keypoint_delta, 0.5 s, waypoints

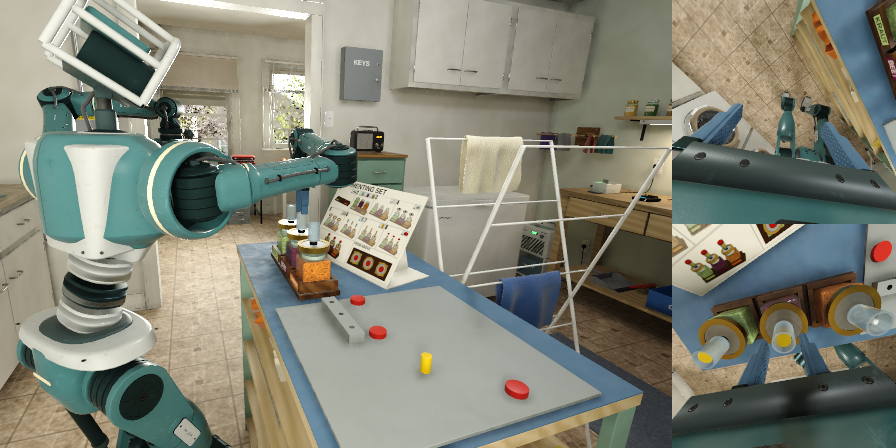R -96 256 1146, 0 100 0, 36 0 -93, 42. L -493 182 1179, 0 100 0, 87 0 -49, 110. Base. Camera 469, 1 25 97, 100 -3 0

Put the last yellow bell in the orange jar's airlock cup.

R551480449498499502498501502 L500500500 B500500500
